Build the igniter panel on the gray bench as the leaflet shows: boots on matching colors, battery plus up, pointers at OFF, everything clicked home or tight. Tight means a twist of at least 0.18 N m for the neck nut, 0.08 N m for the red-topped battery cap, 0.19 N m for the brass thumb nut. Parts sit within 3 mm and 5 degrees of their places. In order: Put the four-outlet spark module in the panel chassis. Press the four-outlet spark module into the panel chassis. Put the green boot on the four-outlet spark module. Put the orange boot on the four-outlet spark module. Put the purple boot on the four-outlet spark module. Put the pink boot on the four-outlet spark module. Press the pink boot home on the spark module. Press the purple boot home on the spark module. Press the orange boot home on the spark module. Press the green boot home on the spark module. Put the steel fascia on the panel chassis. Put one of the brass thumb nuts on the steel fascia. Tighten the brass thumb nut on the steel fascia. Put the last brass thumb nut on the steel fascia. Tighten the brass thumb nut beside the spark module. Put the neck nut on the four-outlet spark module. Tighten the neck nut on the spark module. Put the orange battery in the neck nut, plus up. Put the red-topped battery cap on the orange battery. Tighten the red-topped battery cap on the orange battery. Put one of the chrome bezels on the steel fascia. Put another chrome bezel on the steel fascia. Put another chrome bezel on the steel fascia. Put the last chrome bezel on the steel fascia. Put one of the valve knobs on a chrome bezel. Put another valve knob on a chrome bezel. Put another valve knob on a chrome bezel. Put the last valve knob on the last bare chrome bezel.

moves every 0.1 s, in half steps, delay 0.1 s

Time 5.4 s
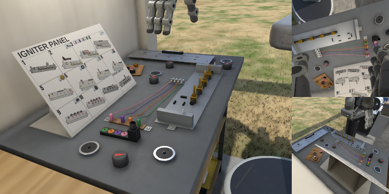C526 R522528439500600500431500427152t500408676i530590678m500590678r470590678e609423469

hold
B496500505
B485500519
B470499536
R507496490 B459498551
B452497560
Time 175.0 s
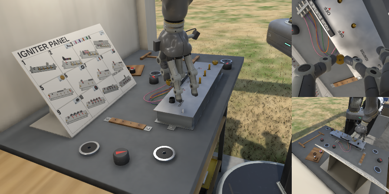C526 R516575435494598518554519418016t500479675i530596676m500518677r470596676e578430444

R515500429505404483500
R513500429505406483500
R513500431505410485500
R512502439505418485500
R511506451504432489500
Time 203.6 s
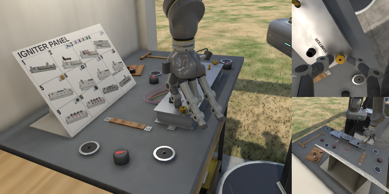C526 R522585408500600500549500413031t500472676i530622659m500526678r470623659e572435434

hold
Rt500508500i500502498m500492500r500502498
R500498500500502500500t500502499m500497499
R500498500500504500500t500511497i500499500m500484495r500499501
R500500500500506500500t500499500i500503497m500496500r500502498
R499500502500508500500t500503500m500496500
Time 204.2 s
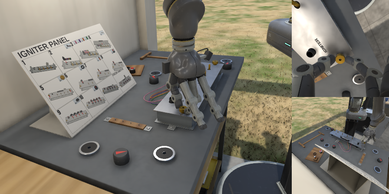C526 R522585407500600500546500411021t500476675i530619662m500520677r470622660e572435433

R499500502500514500500t500513496i500503498m500482493r500499500
R500500500500534500500t500523490i500498502m500466483r500496503
R500500500500558500500t500525488i500494505m500462479r500493506
R500500500500584500500t500526488i500491507m500461479r500494504
R500498500500602500500i500492506r500495503
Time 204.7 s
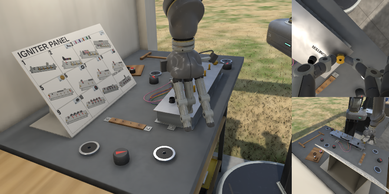C526 R522585408500600500512500401017t500479674i530617664m500519677r470614666e573435431

R500498500500608500500t500525489i500494505r500496503e517500459
R500498500500610500500i500496503r500492505
R500498500502610501500
R500498500502610501500i500498501r500497502
R500498500500610500500r500497501
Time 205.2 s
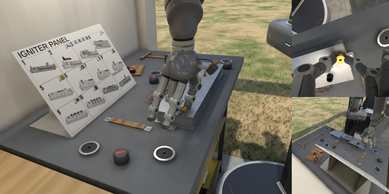C526 R522585407500600500420500441017t500479674i530609670m500519677r470604672e576435421

R500498500500610500500
R500498500500610500500i500497502
R500498500500610500500i500495503r500495502
R502498501500610500500r500494503e517510453
R502498501500610500500
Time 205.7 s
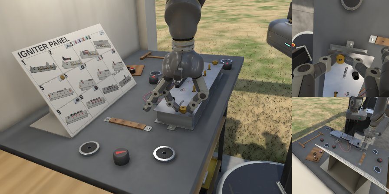C526 R522585407500600500410500543017t500479674i530605672m500519677r470600674e580436411

R502498501502610501500i500498501r500496502
R502498501500610500500
R500498500500610500500
R500498500500610500500i500498501
R500498500500608500500
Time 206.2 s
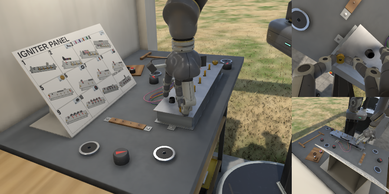C526 R522585407500600500495500600017t500479674i530602673m500519677r470595676e585441397

R502498501500604500500
R500498500500584500500
R500498500500560500500e515524465
R500498500500550500500
R500498500502548501500i500498501
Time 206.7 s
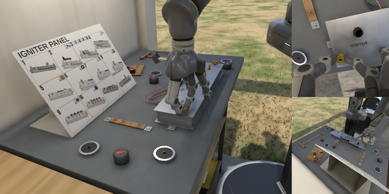C526 R522586407500600500569500573017t500479675i530601674m500519677r470595676e589448385

R500498500500548500500
R500498500500548500500
R500498500500548500500
R500498500500548500500
R502498501500548500500
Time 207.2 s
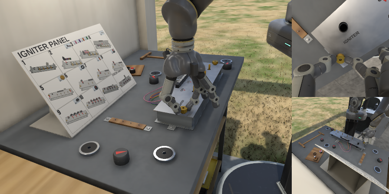C526 R522585407500600500594500534017t500479675i530599675m500519677r470595676e592453379

R500498500500546500500
R500498500500530500500
hold
hold
hold
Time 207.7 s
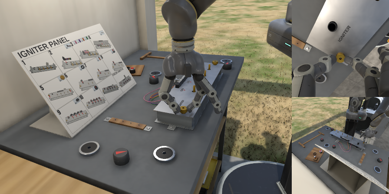C526 R522585407501600500600499508017t500479675i530599675m500519677r470595676e594457375

R500498506500516500500
R500498506502532501500
R500498506502538501500
R502498507500540500500
R501500509500538500500
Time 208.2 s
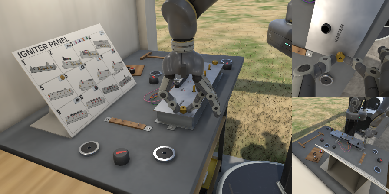C526 R522585406501600500599499484016t500479675i530599675m500518677r470595676e595460372

R501500509502536501500
R501500504502522501500
R501500504
R501500504500502500500
hold
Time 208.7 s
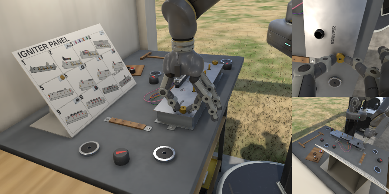C526 R522585407500600500593500464016t500479675i530599675m500518677r470595676e596463369

Rt500519492m500470486
R501500504500498500500t500507498m500489497
Rt500499500m500501500
R501500504500494500500t500498500m500502500
R501500502500486500500t500497500m500502500
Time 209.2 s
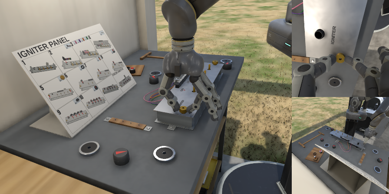C526 R522585407500600500594500465020t500477675i530599675m500520678r470595676e596463369

R501500502500466500500t500497500m500502500
R500500500500444500500t500497500
R500500500500422500500i500502499m500502500r500502499
R500500500500404500500t500498500i500513492m500503500r500515492
R499500502500396500500t500498500i500515490r500517491
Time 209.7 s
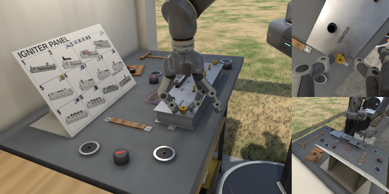C526 R522585407501600500599499516026t500474675i530600674m500523678r470596676e593457375

R500498500500394500500i500515490m500503500r500516490
R500498500500396500500t500498501i500514489r500514490
R500498500498400499500i500511491r500512491
R500500500498414499500r500510492
R500500500500434500500i500504497
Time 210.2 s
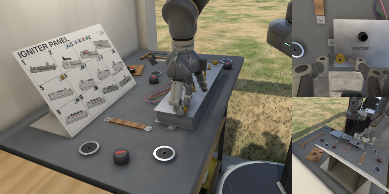C526 R522585408501600500540500592032t500471676i530622659m500526678r470621661e588446388

R502498499500464500500r500503497
hold
R500500500
hold
Rt500505500m500497501
